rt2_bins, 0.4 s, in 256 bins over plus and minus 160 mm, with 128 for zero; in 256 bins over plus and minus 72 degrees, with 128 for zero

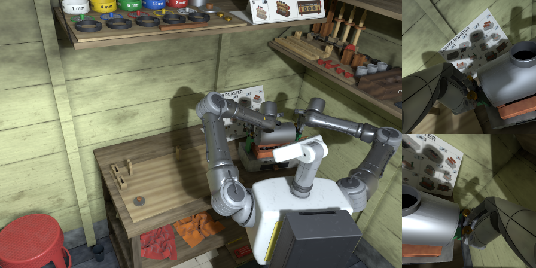R 717 -313 229, 0 0 -100, 96 -27 -1, 18, tips 16 32 134, 25 65 135, 6 68 135, -11 44 65. L 684 -34 229, 0 0 -100, -96 -28 0, 18, tips 16 -33 134, 26 -68 136, 6 -66 135, -11 -44 64. Base. Camera -679 480 1202, 81 -14 -58, -12 -99 7

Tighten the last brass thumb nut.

0 128 129 128 128 127 67 247 128 128 128 128 128 128 128 127 128 128 129 126 129 128 128 129 127 67 247 127 128 128 128 128 128 128 128 128 128 127 126 128 128 128
